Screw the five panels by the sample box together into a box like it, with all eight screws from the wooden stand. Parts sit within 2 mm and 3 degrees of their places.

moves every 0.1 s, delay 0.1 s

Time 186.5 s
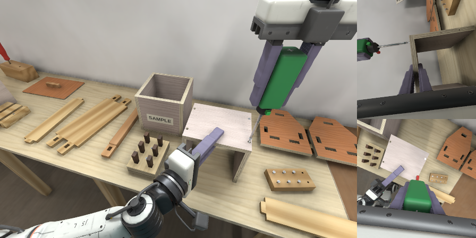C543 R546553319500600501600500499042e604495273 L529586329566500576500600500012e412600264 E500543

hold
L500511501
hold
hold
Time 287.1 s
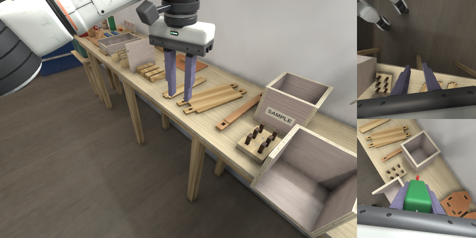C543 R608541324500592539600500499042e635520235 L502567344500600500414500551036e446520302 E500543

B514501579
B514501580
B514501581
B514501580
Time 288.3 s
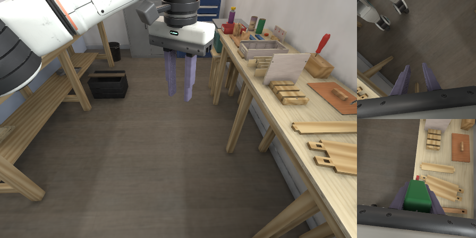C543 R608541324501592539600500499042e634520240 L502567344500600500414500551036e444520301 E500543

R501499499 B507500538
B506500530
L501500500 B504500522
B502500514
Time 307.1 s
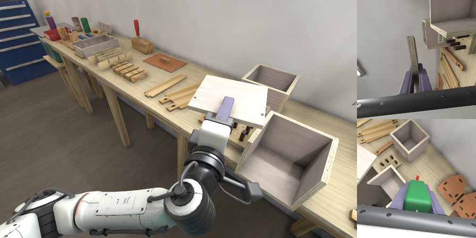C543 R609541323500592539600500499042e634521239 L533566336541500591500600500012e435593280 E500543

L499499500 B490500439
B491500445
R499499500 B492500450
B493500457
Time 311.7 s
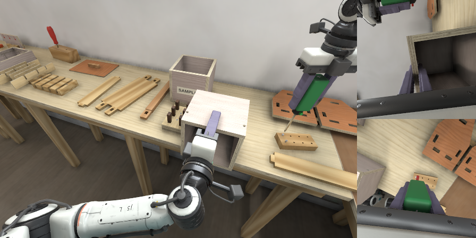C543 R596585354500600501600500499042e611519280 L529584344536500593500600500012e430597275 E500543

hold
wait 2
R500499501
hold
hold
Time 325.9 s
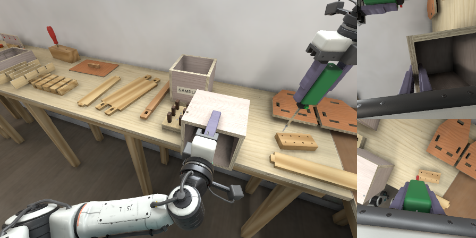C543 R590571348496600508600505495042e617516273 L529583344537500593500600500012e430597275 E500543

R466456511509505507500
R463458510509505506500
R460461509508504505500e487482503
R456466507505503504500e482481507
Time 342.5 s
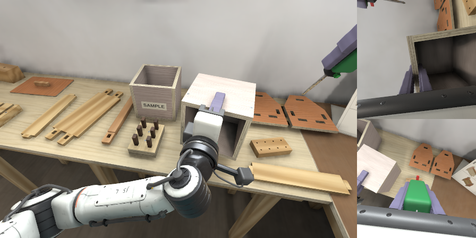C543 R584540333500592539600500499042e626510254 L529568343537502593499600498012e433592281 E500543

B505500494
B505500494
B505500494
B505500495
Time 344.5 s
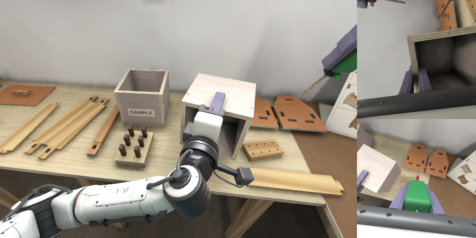C543 R584540333500592539600500499042e626510254 L529568343537502593499600498012e433592280 E500543

B503500497
B514500484
B528499468
L502498501 B536499460
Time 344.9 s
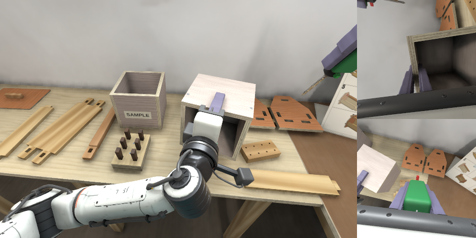C542 R584540334500592539600500499042e626510255 L529567343537502593499600498012e433592279 E500543

R502501501 B533499465
B519500480
R498496496 L498495497
hold
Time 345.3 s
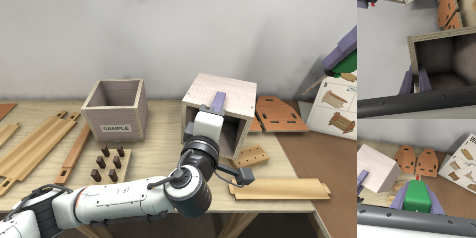C543 R584541333500592538600501499042e626510253 L529568343537502593499600498012e433592280 E500543

hold
hold
hold
hold
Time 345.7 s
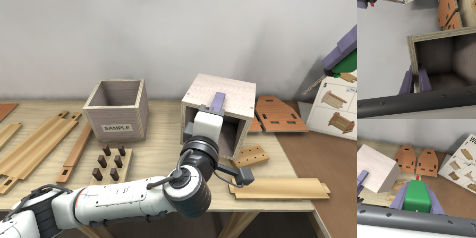C543 R583540333500592539600500499042e626510254 L529568343537502593499600498012e433592280 E500543

L499499499500500500500
L500499499
hold
hold
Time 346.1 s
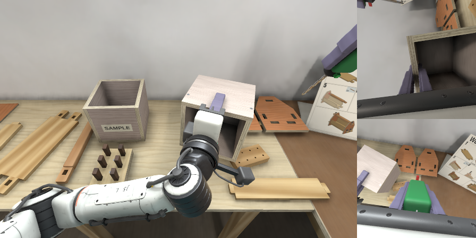C543 R584540333500592539600500499042e626510254 L529568343537504593498600496012e434592281 E500543

hold
hold
hold
L496493500494499502500
L492488501486499505500
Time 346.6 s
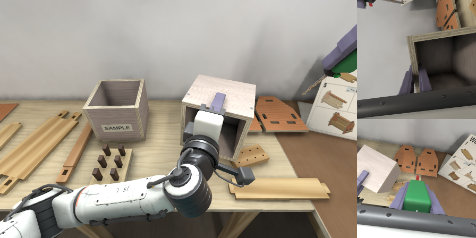C543 R584540333500592539600500499042e626510254 L529568343536506593497600494012e434592281 E500543

L491484501481498507500
L489487501479496507500
L488492501478493506500
L487497501479490505500
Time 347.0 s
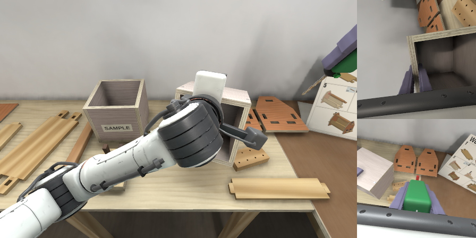C543 R584540333500592539600500499042e626510254 L524564344529543585486590459012e444584288 E500543

L488500500483489504500
L489501500487490503500e514481508
L492502500489492502500e495466518
L489504501487489501500e478445527
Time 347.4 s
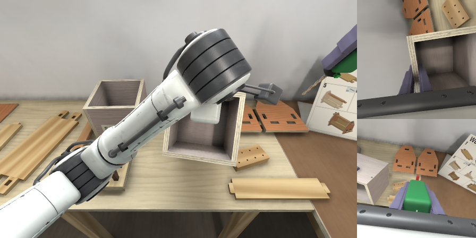C543 R583540333500592539600500499042e626510254 L519566344513566574489575435012e456574292 E500543

L482507503483484501500e479438524
L476510504480480501500e487449514
L476512504480479499500e492464507
L477514504482479497500e493475504
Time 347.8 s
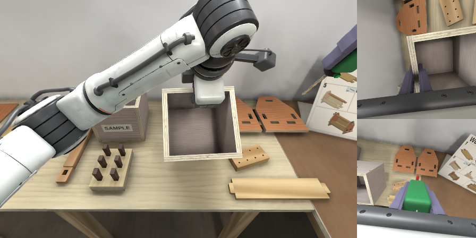C543 R583540333500592539600500499042e626510254 L512570346496584554508554416012e449551302 E500543

L476515504483479496500e491479503
L476516505483478495500e489481502
L477516504484477493500e488482502
L478516504485476492500e485486501
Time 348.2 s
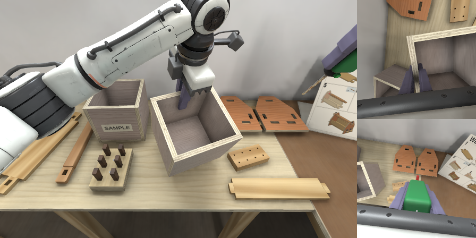C543 R584540333500592539600500499042e626510254 L503577348488594530536533413012e445542303 E500543

L479515505487476491500e484488501
Re499498500 L480515505489475491500e482491500
L482512505491474491500e484497499
L484509504493474492500e486505499
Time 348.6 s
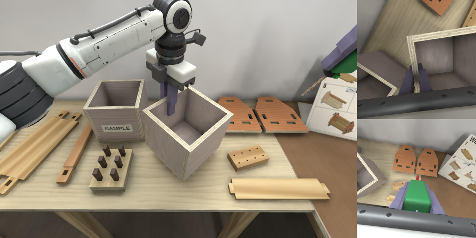C543 R584541333500592539600500499042e626510254 L493586351493599508570511429012e438537303 E500543

L487504504496473494500e489505499
L489501504498472496500
L493498504499472497500
L495500504499474498500
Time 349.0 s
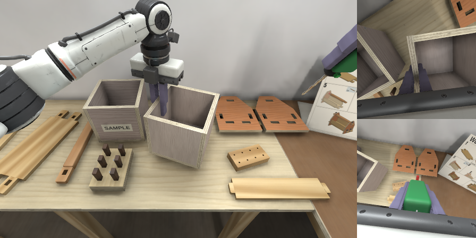C543 R584540333500592539600500499042e626510254 L486590354498600501595502470012e434539303 E500543

L497505503499478498500
L499511502499485497500
L501514500500494497500
L501513499
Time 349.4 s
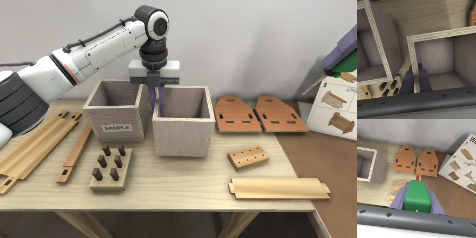C543 R584540333500592539600500499042e626510254 L485595356498600500600502499012e434541303 E500543

L501507499
L501502500
L500500500
hold
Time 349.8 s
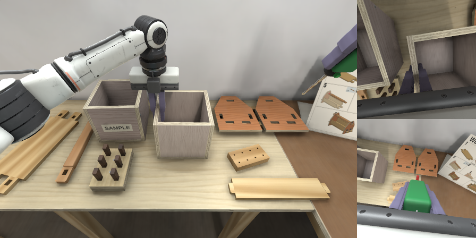C543 R584540333500592539600500499042e626510254 L485598356500600500600500499012e433544303 E500543

hold
L501500499500500500524
hold
hold
hold
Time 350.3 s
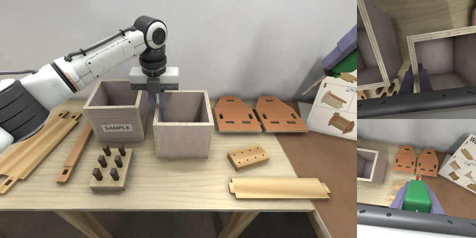C543 R584540333500592539600500499042e626510254 L485598356500600500600500499024e433544303 E500543

hold
hold
L499499500
L499487500
L500473500
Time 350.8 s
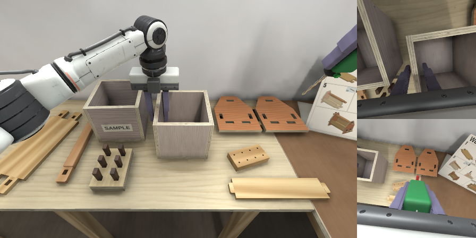C543 R584540333500592539600500499042e626510254 L485598356500600500600500499036e433544303 E500543

L500463499e502478502
L501459498500501499500
L514465492503508496500
L531476484507517492500
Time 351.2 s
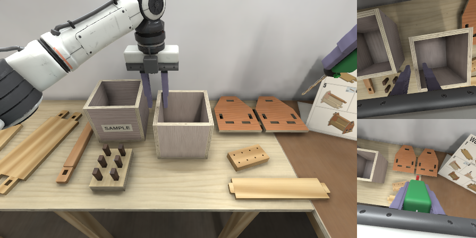C543 R584540333500592539600500499042e626510254 L486584355501600501600499498036e434536303 E500543

L542485477509524489500
L548490473509528488500
L550492471509529488500e496510499
L550494469508528488500
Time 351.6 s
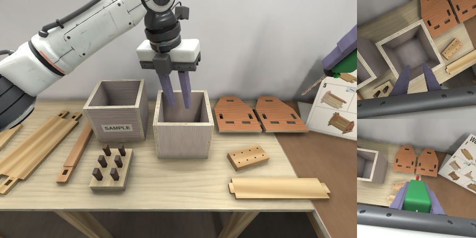C543 R584540333500592539600500499042e626510254 L505575344520597511590486459036e431538303 E500543

L547498467505528490500
L545503464503529493500
L543508462501529497500
L539513461499528500500
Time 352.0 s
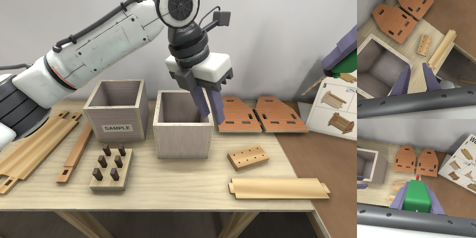C543 R584541333500592539600500499042e626510254 L526575329536593505561480424036e435543303 E500543

L534522463500526501500
L530531467502525501500
L524540474506522500500
L518545481509518498500e504522496
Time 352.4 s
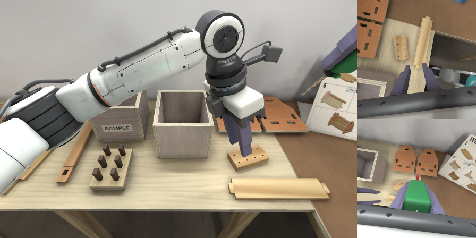C543 R584541333500592539600500499042e626510254 L539584315534594493531482407036e447547302 E500543

L513547486510515496500e496524496
L510545490510513496500
L507536494508509496500
L505524496505506497500
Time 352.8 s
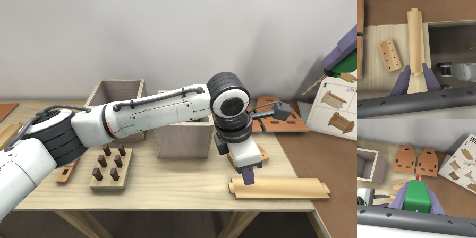C543 R584540333500592539600500499042e626510254 L546607308537593498505496400036e448558300 E500543

L502512497503503499500
hold
hold
hold
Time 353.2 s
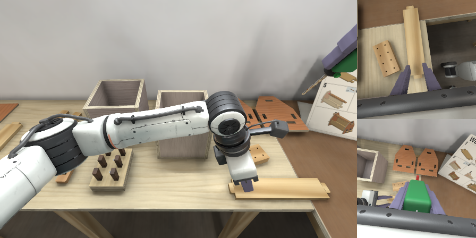C543 R584540333500592539600500499042e626510254 L547611307539592501501500400036e447562299 E500543

L500500501500500500540
hold
hold
hold
hold
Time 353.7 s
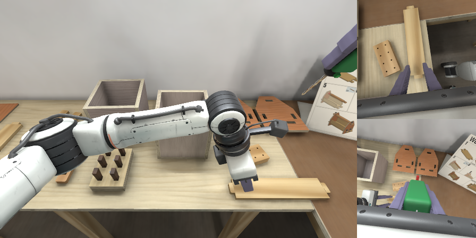C543 R584540333500592539600500499042e626510254 L547611307539592501501500400048e447561299 E500543

hold
L499503500500500502500
L499512500500501506500
L499519500499501509500
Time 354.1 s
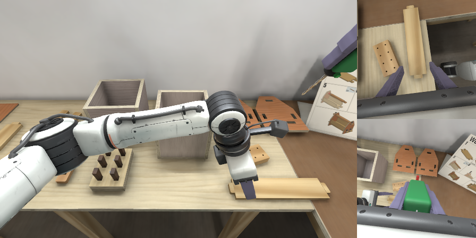C543 R584540333500592539600500499042e626510254 L547612307538593501501500400076e447561299 E500543

L499521500499501509500
L499519500500501507500
L499515499500500504500
L500509500
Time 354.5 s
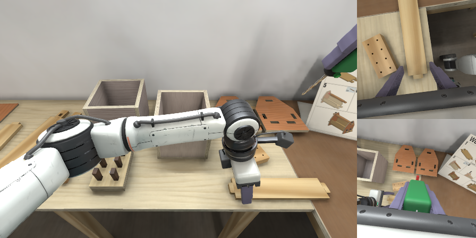C543 R584540333500592539600500499042e626510254 L546620307526597499499499400076e454561298 E500543

L500504500
hold
hold
hold
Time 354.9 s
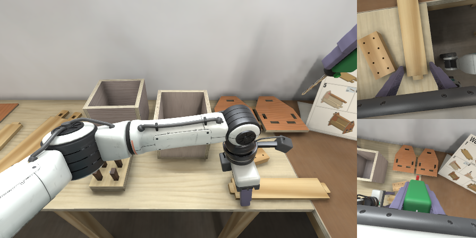C543 R584540333500592539600500499042e626510254 L546623307525597499500499400076e455562298 E500543

L500500500500500500460
L500500500500500500460
L500500500500500500460
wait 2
L500500500501500500460
L500499500500500500490
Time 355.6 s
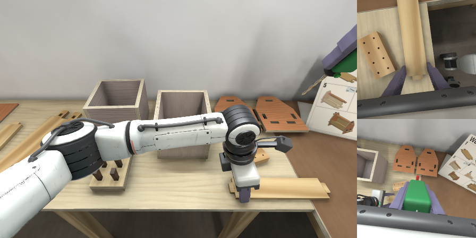C543 R584540333500592539600500499042e626510254 L546623307525597499500499400059e455562298 E500543

L500500500500500500490
L498500500500500500490
L492499499
L484499500
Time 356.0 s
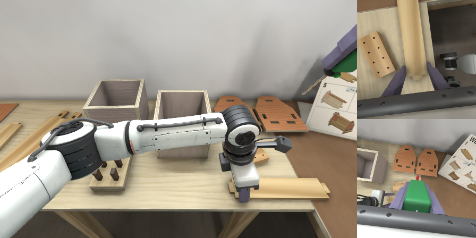C543 R584540333500592539600500499042e626510254 L545623307525597499500500400059e455562298 E500543

L476499500
L471499500
L468499500e467499502
L466500500
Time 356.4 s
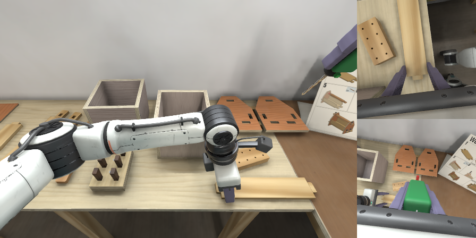C543 R584540333500592539600501499042e626510254 L536623307525597500500500400059e445563299 E500543

L465500501
L465500500
L466500500
L468500500
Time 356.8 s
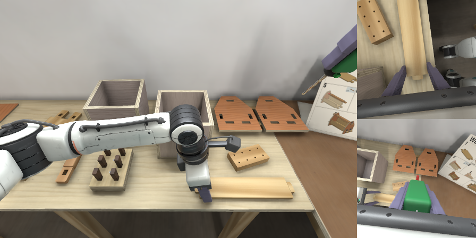C543 R584540333500592539600501499042e626510254 L521623308525597500500500400059e430563298 E500543

L473499500
L478500500
L484500500
L490500500
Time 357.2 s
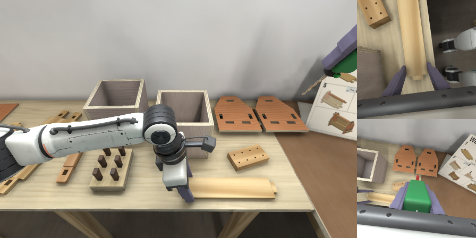C543 R584540333500592539600500499042e626510254 L508623308525597500500500400059e418564296 E500543

L496500500
hold
hold
L500500500500500500519
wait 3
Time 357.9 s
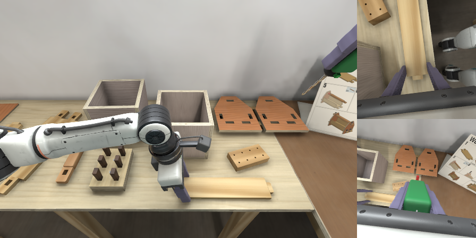C543 R584540333500592539600500499042e626510254 L506623308525597499500499400059e416563295 E500543

hold
hold
L500495500
L500485500
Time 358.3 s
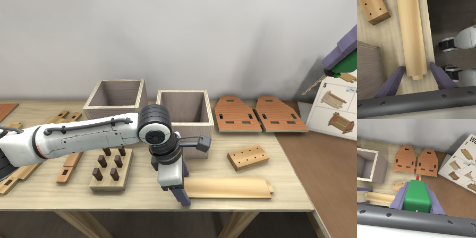C543 R584540333500592539600500499042e626510254 L506623308525597499500499400078e416563295 E500543

L499475499
L498466498
L494460496e496478505
L489458493e491476503
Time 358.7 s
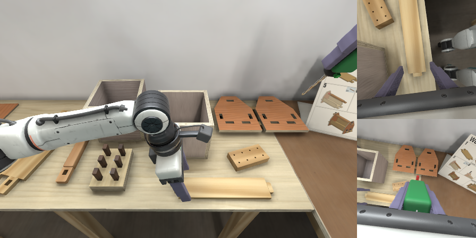C543 R584540333500592539600500499042e626510254 L506615308525597499500500400078e416559297 E500543

L487460492
L488465492
L490472493
L492480495
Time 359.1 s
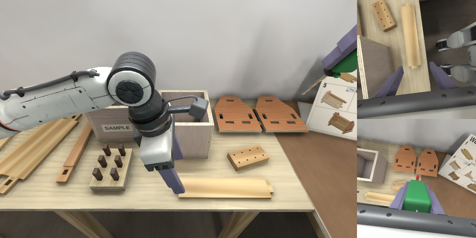C543 R584540333500592539600500499042e626510254 L501597305525597500500500400078e412550297 E500543

L495488497
L498495499
L500499499
hold
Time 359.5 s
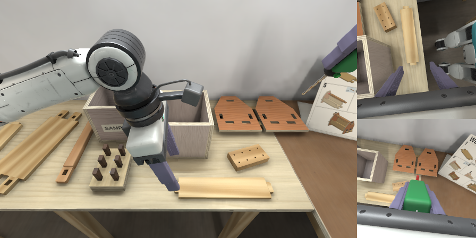C543 R584540333500592539600500499042e626510254 L498589303525597500500500400078e410547297 E500543

hold
B500500501
B500500505
B500500512
B500500519
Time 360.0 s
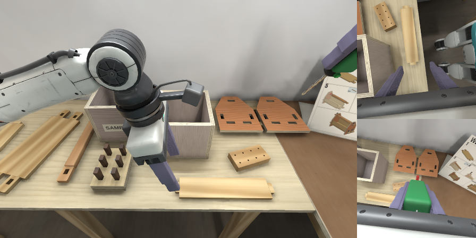C543 R583540333500592539600500499042e626510254 L498589303525597499500499400078e410547297 E500543

B500500525
R499499500 L499500500 B500500531
B500500537
B500500543
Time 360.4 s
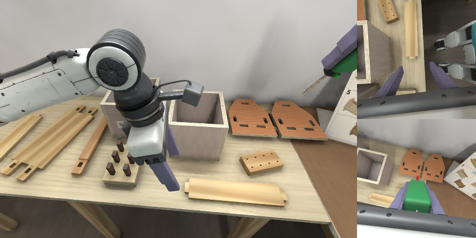C543 R583540333500592539600500499042e627510252 L498589303525597499500500400078e412547299 E500543

R499499500 B500500549
B500500554
B500500558
L499500500 B500500563
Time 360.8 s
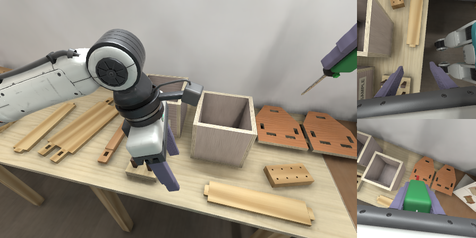C543 R583540334500592539600500499042e627510251 L498589303525597499500499400078e412547299 E500543

R499498500 B500500567
B500500571
B500500574
B500500577
